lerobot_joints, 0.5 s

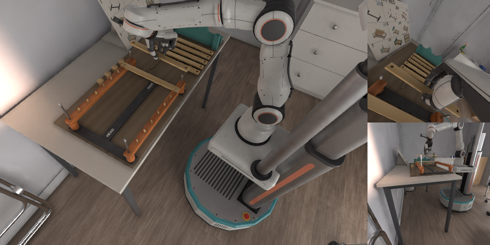R joints -21 14 96 -70 100 83, 593 48 953, 2 -6 -100, 14 -99 6, 22, tips 22 46 176, 34 89 178, 9 89 178, -15 61 79, -31 59 72. Torso joints 382. Base. Camera 60 635 1617, 27 -46 -84, -79 -61 8
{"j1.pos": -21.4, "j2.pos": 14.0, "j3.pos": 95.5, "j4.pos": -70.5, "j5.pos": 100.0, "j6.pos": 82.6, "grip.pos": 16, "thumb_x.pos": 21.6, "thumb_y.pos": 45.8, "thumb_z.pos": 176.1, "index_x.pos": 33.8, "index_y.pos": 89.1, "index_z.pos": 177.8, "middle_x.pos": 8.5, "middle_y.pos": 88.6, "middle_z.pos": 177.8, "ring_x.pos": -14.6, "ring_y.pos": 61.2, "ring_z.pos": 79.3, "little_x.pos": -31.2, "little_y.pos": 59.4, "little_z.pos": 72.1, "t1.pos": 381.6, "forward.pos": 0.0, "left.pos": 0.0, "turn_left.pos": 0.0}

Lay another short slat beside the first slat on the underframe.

{"j1.pos": -32.1, "j2.pos": 20.3, "j3.pos": 88.7, "j4.pos": -71.1, "j5.pos": 108.3, "j6.pos": 85.2, "grip.pos": 5, "thumb_x.pos": 24.5, "thumb_y.pos": 78.3, "thumb_z.pos": 163.6, "index_x.pos": 31.5, "index_y.pos": 73.1, "index_z.pos": 172.8, "middle_x.pos": 7.7, "middle_y.pos": 71.7, "middle_z.pos": 170.8, "ring_x.pos": -14.5, "ring_y.pos": 61.1, "ring_z.pos": 79.3, "little_x.pos": -30.3, "little_y.pos": 58.5, "little_z.pos": 72.4, "t1.pos": 381.5, "forward.pos": 0.0, "left.pos": 0.0, "turn_left.pos": 0.0}
